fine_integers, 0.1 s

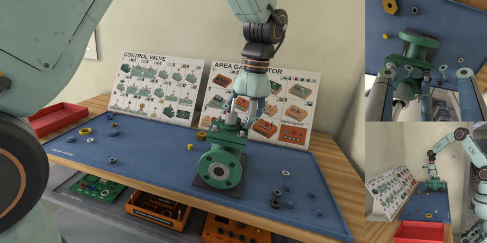R 445 -231 1006, 0 1 -100, -23 -97 -1, 17, tips 0 -17 133, 14 8 133, -15 8 133. Base. Camera -106 -242 1238, 86 30 -41, 36 -93 6
44491,-23090,100645,-31118,3695,81,1716,0,-1668,13257,1430,799,13266,-1470,788,13253,0,0,0

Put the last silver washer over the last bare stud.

44494,-23093,100645,-31119,3695,81,2134,0,-1888,13264,1605,922,13276,-1637,909,13255,4,3,-1
